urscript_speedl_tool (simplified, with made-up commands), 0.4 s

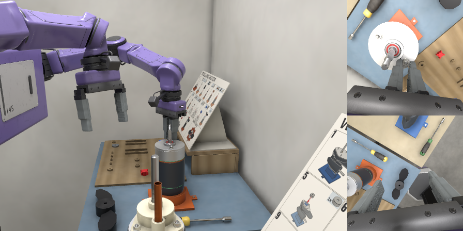R -163 200 686, 13 98 -12, -66 0 -75, 94. L -9 320 930, 0 100 0, -69 0 72, 15. Base. Camera 535, 0 26 97, 100 0 0

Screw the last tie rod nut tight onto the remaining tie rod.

right: speedl(in_tool([0.000, 0.000, 0.000, 0.00, 0.00, 0.00]), a=5)
right: rq_move(0)
left: speedl(in_tool([0.008, 0.018, -0.001, 0.00, 0.00, -1.87]), a=5)
left: rq_move(215)
set_base([0.000, 0.000, 0.000])
